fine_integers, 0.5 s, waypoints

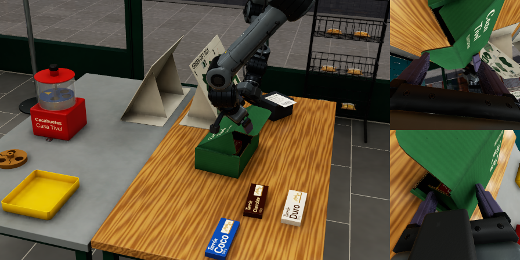R 170 175 126, 26 66 -71, 71 36 60, 79. L 205 371 211, -26 -66 -71, 72 -62 31, 94. Base. Camera 327 1838 948, 1 -88 -47, -100 -2 2
17032,17512,12585,-12773,-25302,-11709,7867,20492,37111,21123,23099,8962,-6923,9400,0,0,0

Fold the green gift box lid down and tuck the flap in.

17098,17507,11935,-12995,-25360,-11777,8042,19404,33721,20883,22189,11868,-7999,9400,34,-11,5
